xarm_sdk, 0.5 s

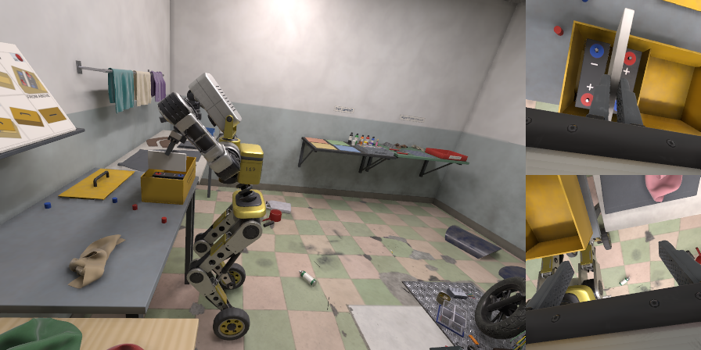R 254 -320 1081, 0 0 -100, 0 -100 0, 110. L 320 20 1047, 42 -2 -91, -4 -100 0, 11. Base. Camera 70 1156 1400, -17 -92 -35, -98 13 13
right.set_servo_cartesian([253.6, -320.4, 1081.3, -179.9, 0.0, 0.0])
right.set_gripper_position(850)
left.set_servo_cartesian([320.3, 20.5, 1047.1, 180.0, -25.1, -2.1])
left.set_gripper_position(81)
base.move(0.0, 0.0, 0.0)

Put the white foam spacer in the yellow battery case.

left.set_servo_cartesian([320.5, 20.5, 1012.0, 180.0, -25.1, -2.1])
left.set_gripper_position(3)
